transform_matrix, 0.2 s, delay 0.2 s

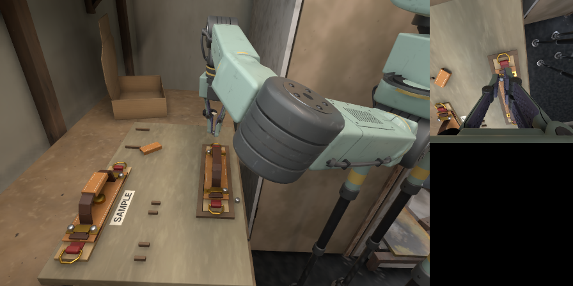R 556 -238 114, 1 -1 -100, -92 39 -1, 9. Base. Camera 684 340 436, -19 -82 -53, -98 19 6
matrix: -0.390 -0.921 0.009 0.556 -0.921 0.390 -0.008 -0.238 0.004 -0.011 -1.000 0.114; gripper: 0.009
base: 0.000 0.000 0.000

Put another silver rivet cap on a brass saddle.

matrix: -0.540 -0.842 0.000 0.531 -0.842 0.540 -0.002 -0.211 0.002 -0.001 -1.000 0.095; gripper: 0.001
